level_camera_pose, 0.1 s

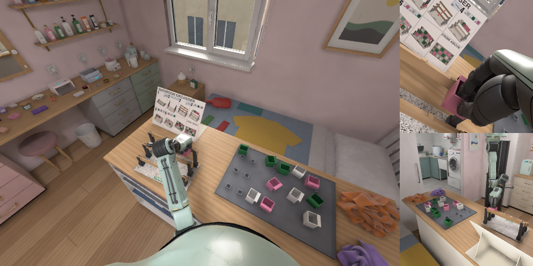R -96 705 528, 5 99 12, 45 -13 89, 0, tips 19 47 148, 31 64 150, 8 65 150, -14 51 68. Base. Camera 904, 0 73 68, 100 0 0
R476676382505599512545487589000t500500500i500500500m500500500r500500500 B500500500

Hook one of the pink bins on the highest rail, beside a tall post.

R476678382505599512545487589000t501513496i498494497m499495497r500499501
